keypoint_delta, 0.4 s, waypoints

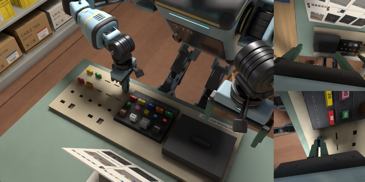R -71 779 685, 0 100 0, -51 0 -86, 8. L 210 534 327, 0 100 0, -79 0 62, 110. Camera 819, -2 76 64, 100 3 0

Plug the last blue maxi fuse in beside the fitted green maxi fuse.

R504467497497500493504500507 L500500500501501500501500500
